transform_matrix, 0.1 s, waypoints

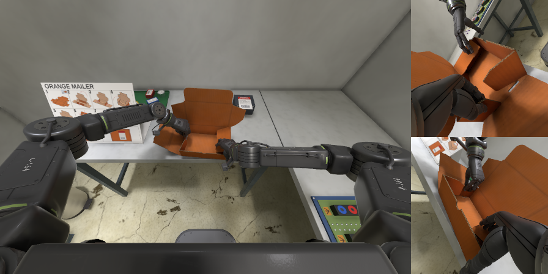R 457 -79 912, 13 6 -99, 90 41 15, 81, tips 12 -11 103, 18 89 104, 3 88 106, -10 90 102, -24 87 86. L 578 107 900, 24 -2 -97, 10 99 0, 0, tips 12 -32 104, 20 -41 105, 5 -41 105, -9 -35 47, -18 -36 43. Base. Head 0 52. Camera 127 -1 1450, 62 0 -78, 0 -100 0
right matrix: -0.413 0.901 0.134 0.457 0.911 0.409 0.059 -0.079 -0.002 0.146 -0.989 0.912; gripper: 0.081; thumb: 0.012 -0.011 0.103; index: 0.018 0.089 0.104; middle: 0.003 0.088 0.106; ring: -0.010 0.090 0.102; little: -0.024 0.087 0.086
left matrix: -0.967 0.101 0.236 0.578 0.098 0.995 -0.024 0.107 -0.237 0.000 -0.972 0.900; gripper: 0.000; thumb: 0.012 -0.032 0.104; index: 0.020 -0.041 0.105; middle: 0.005 -0.041 0.105; ring: -0.009 -0.035 0.047; little: -0.018 -0.036 0.043
base: 0.000 0.000 0.000
head: -0.001 0.900

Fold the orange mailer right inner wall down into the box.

right matrix: -0.252 0.960 0.121 0.469 0.968 0.250 0.028 -0.069 -0.003 0.124 -0.992 0.912; thumb: 0.012 -0.010 0.104; ring: -0.011 0.089 0.103; little: -0.024 0.088 0.086
left matrix: -0.968 0.102 0.228 0.579 0.100 0.995 -0.022 0.108 -0.229 0.002 -0.973 0.892; thumb: 0.019 -0.070 0.079; index: 0.014 -0.021 0.094; middle: 0.003 -0.022 0.092
head: 0.010 0.893
